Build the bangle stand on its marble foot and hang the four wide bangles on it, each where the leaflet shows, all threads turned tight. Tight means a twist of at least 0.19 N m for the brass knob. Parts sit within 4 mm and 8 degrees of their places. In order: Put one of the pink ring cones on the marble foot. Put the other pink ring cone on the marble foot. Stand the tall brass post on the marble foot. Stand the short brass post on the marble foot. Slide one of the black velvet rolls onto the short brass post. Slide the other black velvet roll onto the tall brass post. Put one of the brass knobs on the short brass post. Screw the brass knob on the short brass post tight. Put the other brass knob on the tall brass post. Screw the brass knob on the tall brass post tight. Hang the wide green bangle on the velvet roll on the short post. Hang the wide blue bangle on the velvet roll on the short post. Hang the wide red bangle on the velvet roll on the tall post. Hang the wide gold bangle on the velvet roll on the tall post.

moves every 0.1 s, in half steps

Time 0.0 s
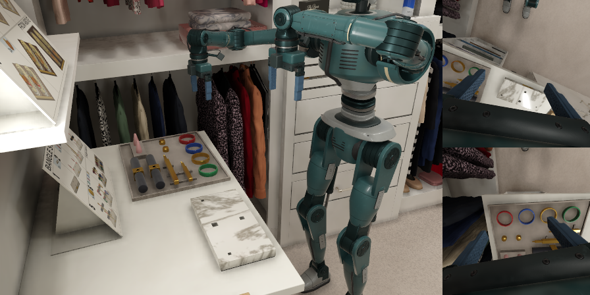C527 R477624604500600499550500413110e514586668 L546599523500600500550500413110e603550474

hold
R493504495 L507500495
R482512489 L518500489
R463526478 L540500476
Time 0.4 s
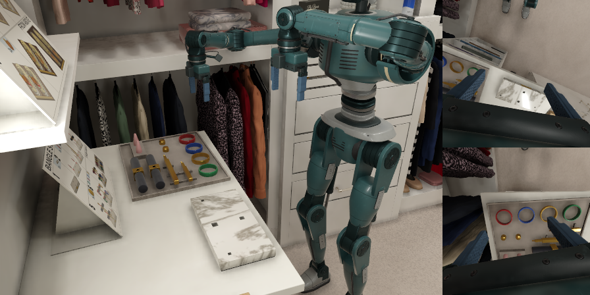C527 R475626603500600499550500413110e513586666 L549599521500600500550500413110e605550473

R443542466 L562500462
R429550458 L580500449
R427550456 L591500443
R437544465 L599500439e612518465
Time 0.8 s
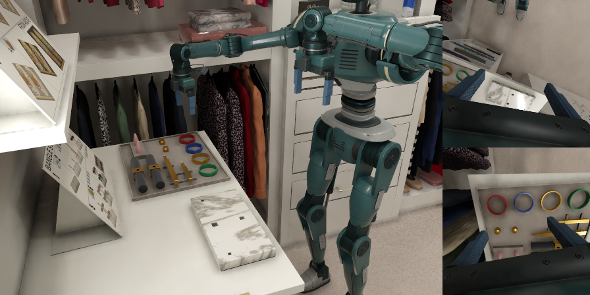C527 R460636594501600499550499413110e509590652 L567599510500600500550500413110e622554465

R457530475 L599500441e617522472
R477514486 L593498444e612528481
R491504496 L586498448e604532491
L567500457e583526499
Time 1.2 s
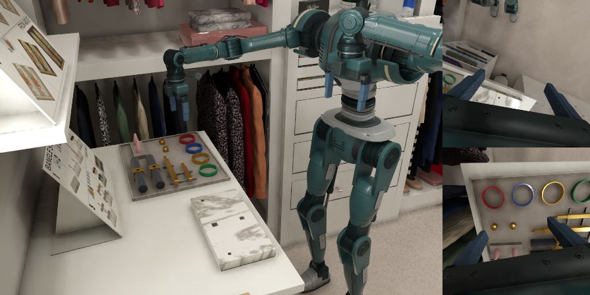C527 R456639592500600499550499413110e508590645 L586599499500600500550501414110e646560461

R498500500 L546500471
L524500485
L509500494
hold
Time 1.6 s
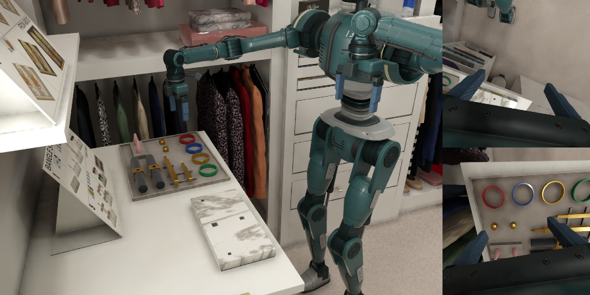C527 R456639591500600499550499413110e508590645 L590599496500600500550500413110e654562461

hold
B501501500
B506504503
B516510509
B528518515
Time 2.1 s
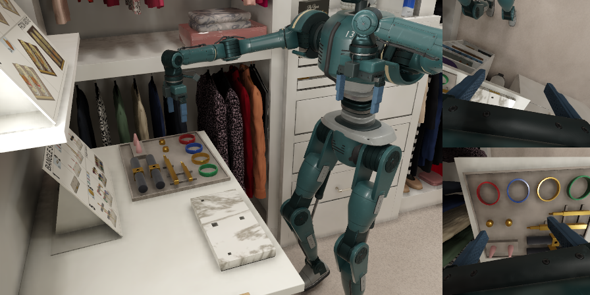C527 R454639585500600499551499414110e506590641 L590598492500600500552500414110e654562458

B538525519
B545530523
B550534526
B552536527
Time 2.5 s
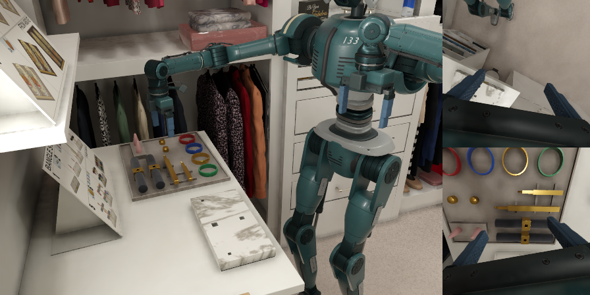C527 R444639551500600499557499418110e494590613 L587599468500600500557500418110e653562441

B552535527
B550534526
B544530523
B538526520
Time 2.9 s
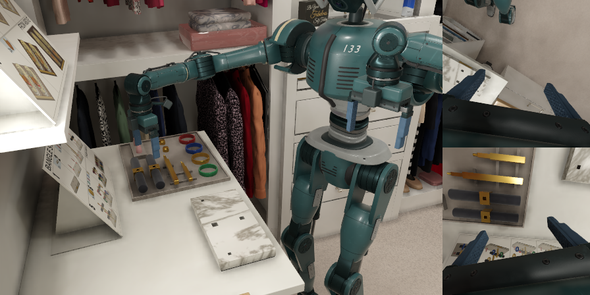C527 R437639515500600499563500422110e482590580 L585599442500600501563500423110e654562420

B529519515
B518512509
B507505504
hold
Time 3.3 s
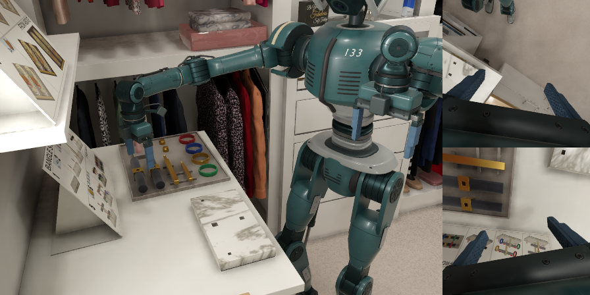C527 R436639503500600500565500424110e478590566 L586599434500600501565500424110e655562412

hold
hold
hold
hold
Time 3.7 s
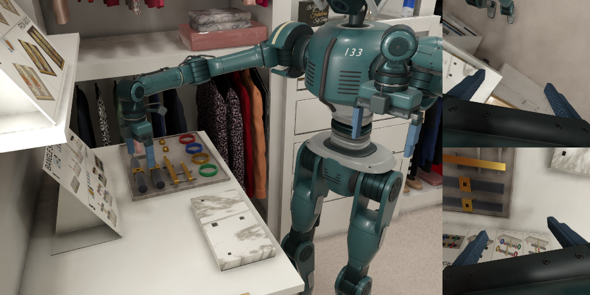C527 R436639504500600499565499424110e478590566 L586599435500600500565500424110e655562412

hold
hold
R496502511500502502460
R492506524498504502460
R488512547497506505460
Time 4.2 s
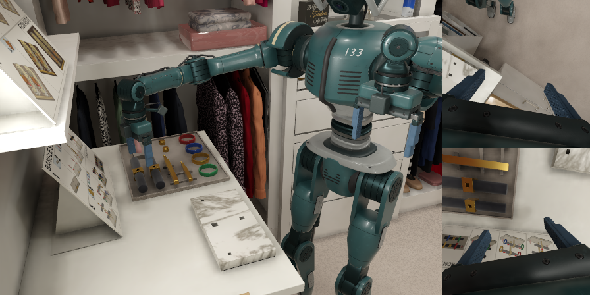C527 R435640507499600498563500423094e478591568 L586599435500600500565500424110e655562412

R482516566497508507460
R475520586498510509460
R471524599496512509460
R471526605494514511500
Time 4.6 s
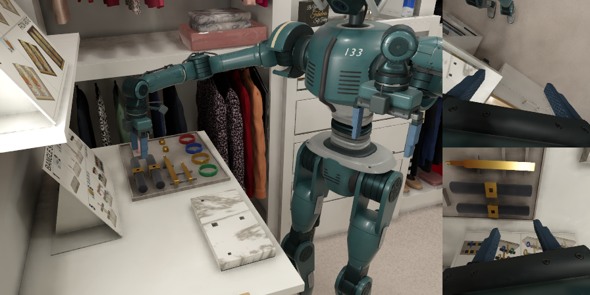C527 R429644526492600496557501418058e479592585 L586599435500600500565500424110e655562412

R471524605494514511500
R471526607496514511500
R471526607496514511500
R471526609494514511500e529480572
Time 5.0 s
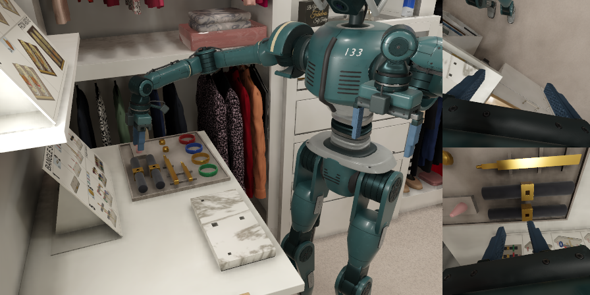C527 R423650549483598494548503412040e485591603 L586599435500600500565500424110e655562412

R471524607494514509500e530476564
R471526607494514509500
R472526603494512509500
R475522594494512509500
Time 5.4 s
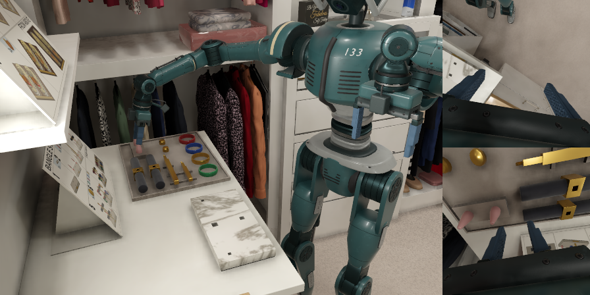C527 R416655571475596491539501408040e491587615 L586599435500600500565500424110e655562412

R479516575495510507500
R485512554497506505500
R492508534499504504500
R495504517
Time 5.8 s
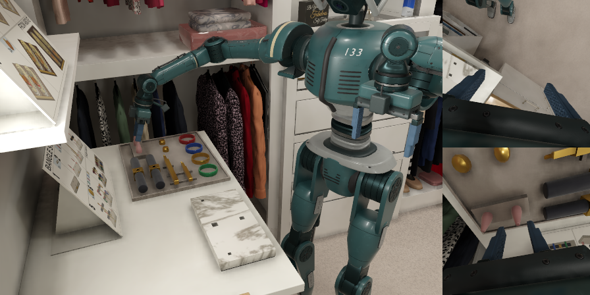C527 R414657581471595490534500406040e494585619 L586599435500600500565500424110e655562412

hold
hold
hold
R501514496498500500500
R502528491
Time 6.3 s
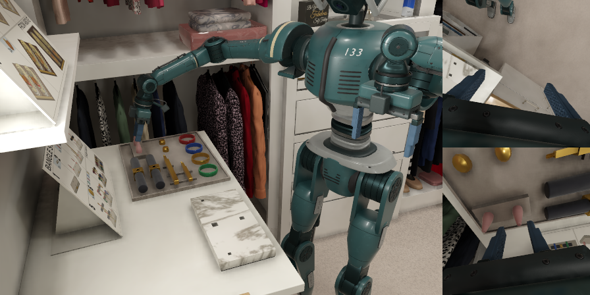C527 R413658581471595489534500406040e494585619 L586599435500600500565500424110e655562412

R502536491498502498500
R503532493
R501520496
hold
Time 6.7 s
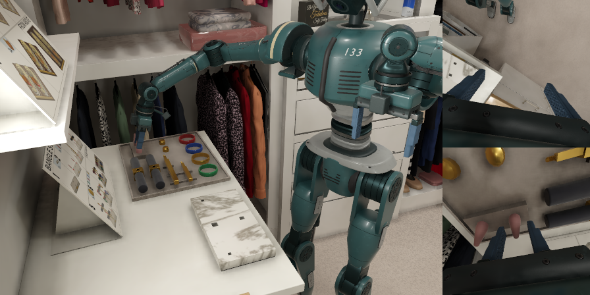C527 R414665580472595489534499406040e493588617 L586599435500600500565500424110e655562412

hold
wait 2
R500504502
R500510502
R500518500
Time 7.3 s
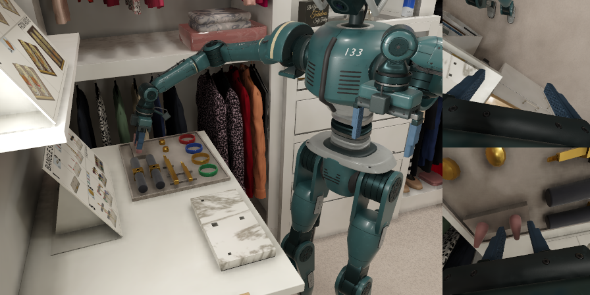C527 R414666580471595489534499406040e493588617 L586599435500600500565500424110e655562412

R500524500
R500524500
R500518500
R500508500
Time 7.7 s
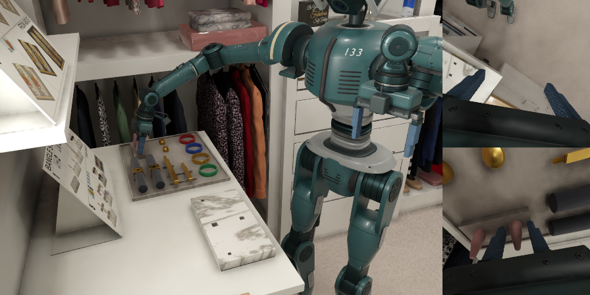C527 R414670580472595489534499406040e492590616 L586599435500600500565500424110e655562412

hold
hold
R500500500500500500460
hold
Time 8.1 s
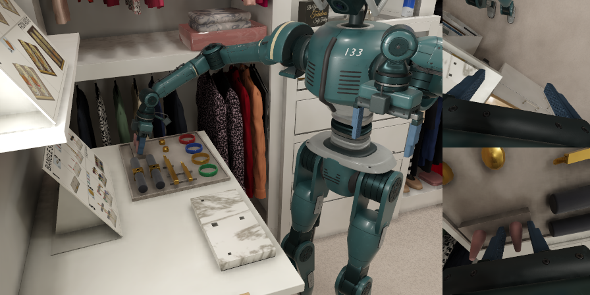C527 R414671580471595489534499406037e492590616 L586599435500600500565500424110e655562412

hold
hold
hold
hold
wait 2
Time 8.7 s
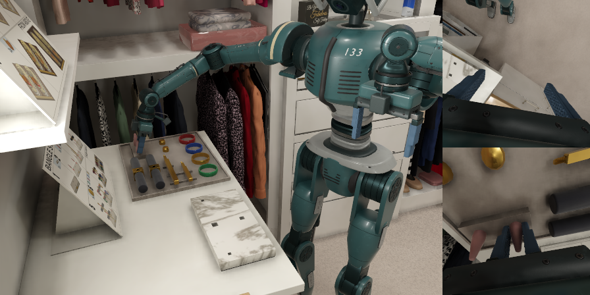C527 R414671580472595489534499406022e492591616 L586599435500600500565500424110e655562412

R500492500
R500482500
R498466502
R500454500
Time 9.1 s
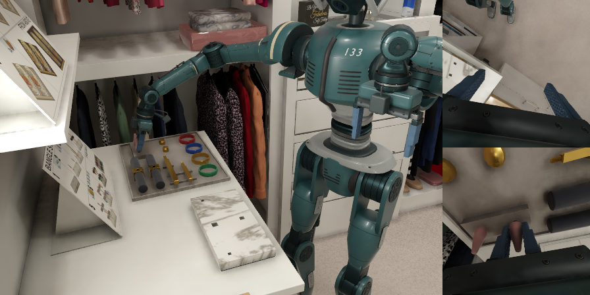C527 R414667580471595489534499406022e493589617 L586599435500600500565500424110e655562412

R506448491
R512446479
R525458459
R536472441
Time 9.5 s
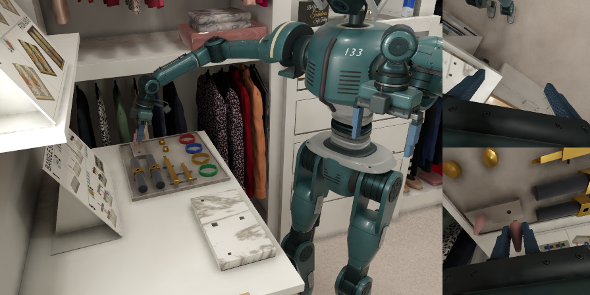C527 R417656575471595489534499406022e494585620 L586599435500600500565500424110e655562412

R547486422
R553496411
R557502402
R557502402e483514475
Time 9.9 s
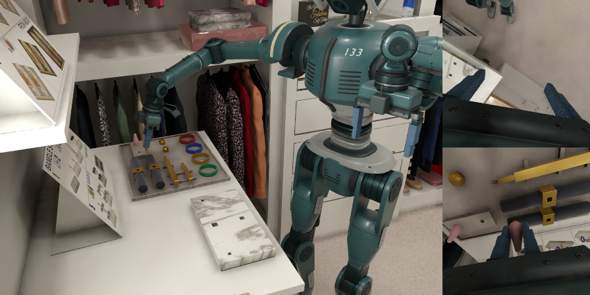C527 R428655557471595489534499406022e493586618 L586599435500600500565500424110e655562412

R559502402
R558500404
R560502404
R557502402
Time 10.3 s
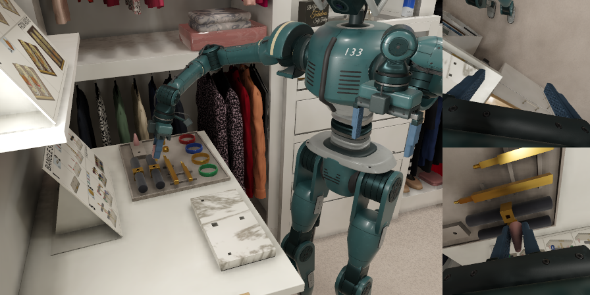C527 R441655537472595489534499406022e488591609 L586599435500600500565500424110e655562412

R557502402
R557502402
R558502404e479528429
R558502404e482526422
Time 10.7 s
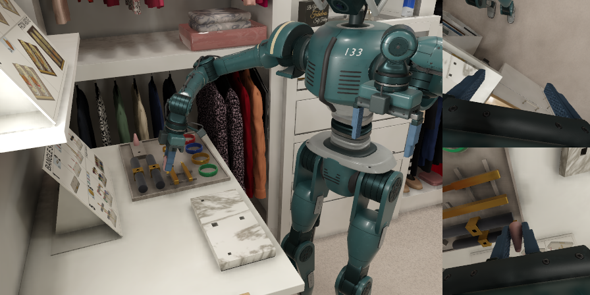C527 R453656516472595489534499406022e484599595 L586599435500600500565500424110e655562412

R558500404498500500500e487528417
R558502404e490524414
R559502402
R557500402
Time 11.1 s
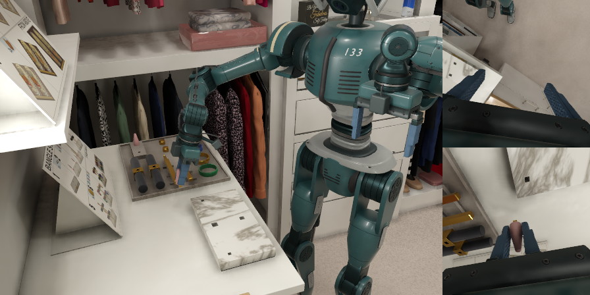C527 R465656495472595489533499406022e482604577 L586599435500600500565500424110e655562412

R557502402500500498500
R556502404
R557502402
R557500402
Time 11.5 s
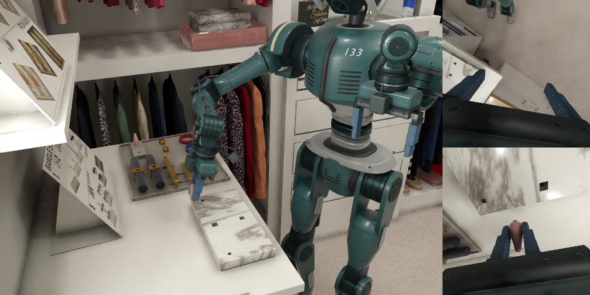C527 R478656475472595489533499406022e485608555 L586599435500600500565500424110e655562412

R559502402e533502400
R557502402e537494402
R557500402498500500500e545492404
R558502404e554492407
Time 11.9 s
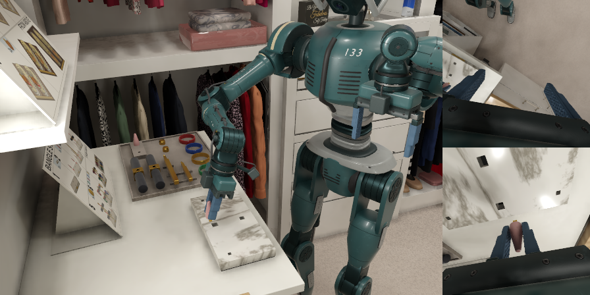C527 R490657454473596489533499406022e494608534 L586599435500600500565500424110e655562412

R554504409e559490412
R546510420e559490424
R534514441
R523518459
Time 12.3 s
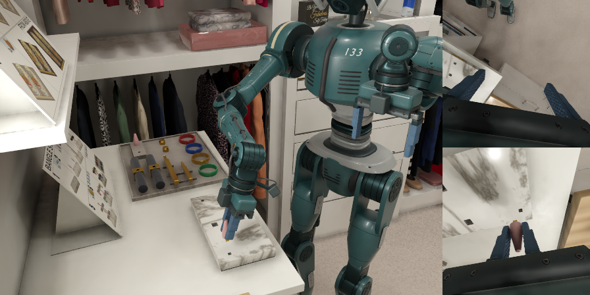C527 R500659437473596489533498406022e506606517 L586599435500600500565500424110e655562412

R512516479
R504514491500500498500
R500508498
hold
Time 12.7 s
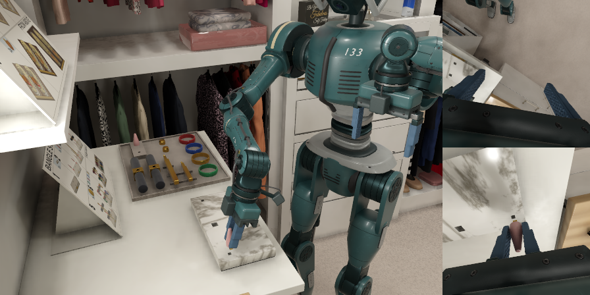C527 R502662434473596489533498406022e510606515 L586599435500600500565500424110e655562412

hold
hold
R500504502
R498508502
R498510502500500502500
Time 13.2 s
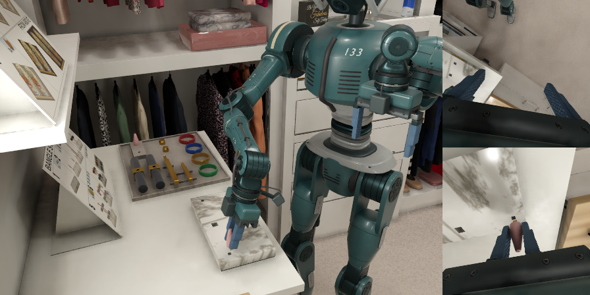C527 R502663434473596488533498406022e510606515 L586599435500600500565500424110e655562412

R496508501
R498508500
R498508502
R498510502
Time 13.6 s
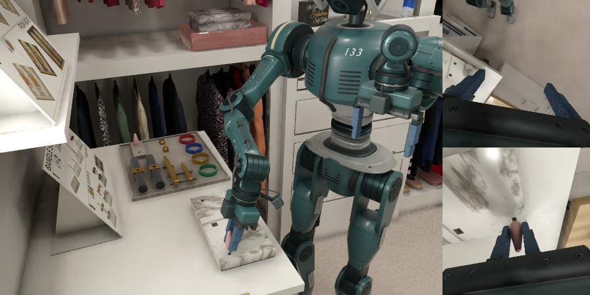C527 R501664434473596489533498406022e510607515 L586599435500600500565500424110e655562412

R498510500502502502500
R500510500
R500508500500500500500
R500510500
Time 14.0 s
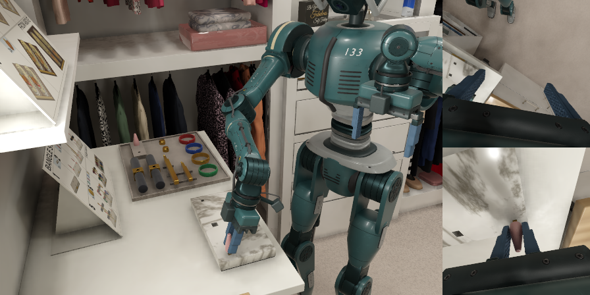C527 R501667434472595490532499405022e511608515 L586599435500600500565500424110e655562412

R500510500
R502510500
R500510500
R500510500
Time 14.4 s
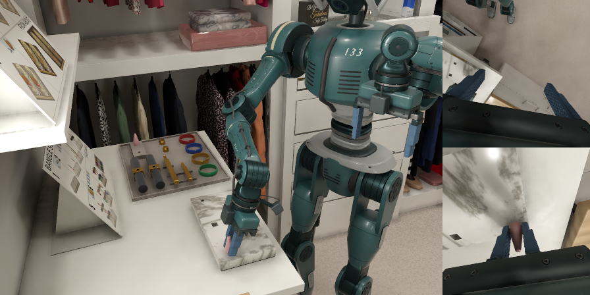C527 R501669434472595490532499405022e512609515 L586599435500600500565500424110e655562412

R500510500
hold
hold
hold
hold
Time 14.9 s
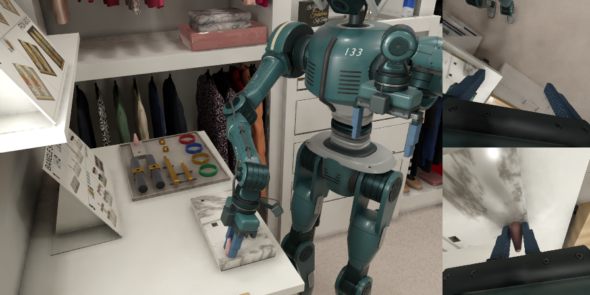C527 R501670434472595489532499405022e512609515 L586599435500600500565500424110e655562412

R500502500500500500513
hold
hold
hold
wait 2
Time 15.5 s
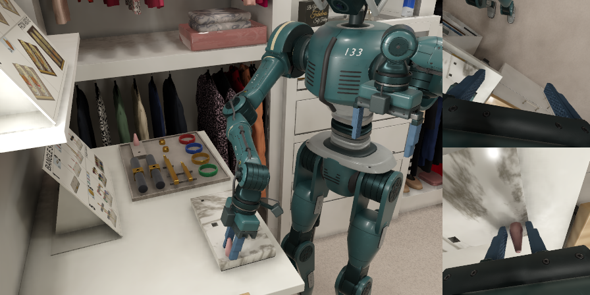C527 R501670434472595489532499405035e512609515 L586599435500600500565500424110e655562412

R500488500
R500474500
R500456500
R498440502500500500505
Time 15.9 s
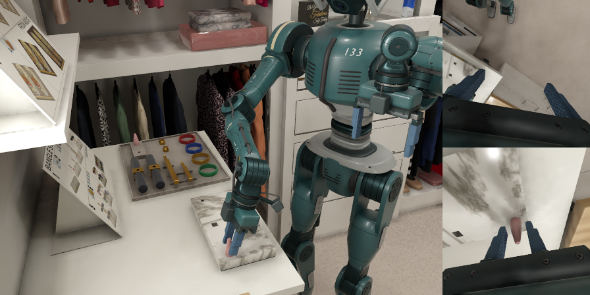C527 R501665435472595489532499405035e510608515 L586599435500600500565500424110e655562412

R498432511e469472510
R496434525
R491444552
R488454577
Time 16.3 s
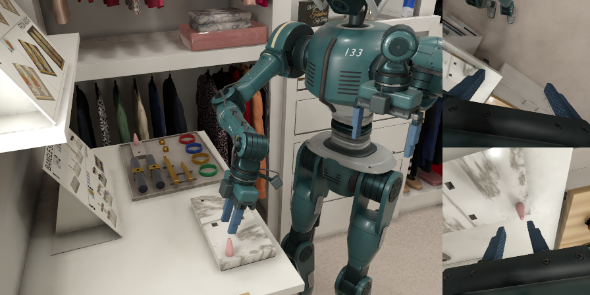C527 R500651440472595489533499406040e502603520 L586599435500600500565500424110e655562412

R485460596
R485462604
R485464608
R483466609e455498590
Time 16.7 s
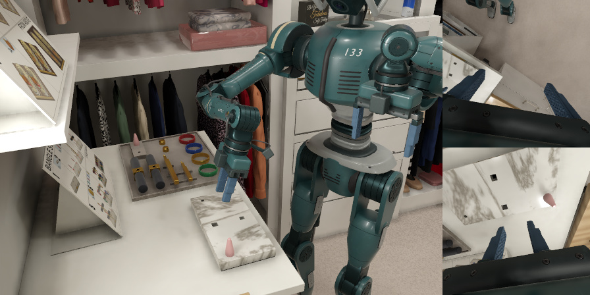C527 R497643462472595489533498406040e490605538 L586599435500600500565500424110e655562412

R475474606e454478594
R466484602e457468599
R457492599e468476603
R449500601e480486611
